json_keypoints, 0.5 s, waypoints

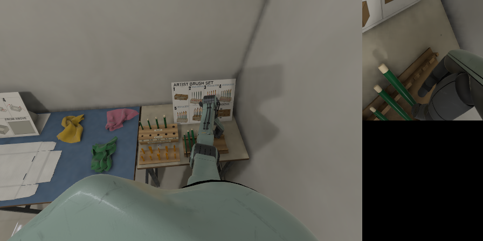R 571 217 818, -58 -2 -81, 64 -63 -44, 6, tips 20 38 148, 21 74 150, 8 53 89, -13 49 80. Base. Head 40 54. Camera 87 47 1677, 45 37 -81, 64 -77 0
{"arm": {"points": [640.7, 219.4, 915.7, 562.7, 225.5, 823.8, 579.3, 209.1, 812.3], "thumb": [19.6, 38.2, 148.4], "index": [20.9, 74.0, 150.1], "middle": [8.3, 52.7, 89.4], "ring": [-13.3, 48.6, 79.7]}, "base": [0.0, 0.0, 0.000], "head": [0.692, 0.951]}

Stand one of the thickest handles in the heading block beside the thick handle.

{"arm": {"points": [631.2, 219.9, 891.5, 554.0, 225.6, 798.9, 570.8, 209.1, 787.6], "thumb": [19.6, 38.4, 148.5], "index": [20.6, 73.2, 150.1], "middle": [8.3, 52.8, 89.4], "ring": [-13.2, 48.8, 79.2]}, "base": [0.1, 0.0, 0.000], "head": [0.690, 0.951]}
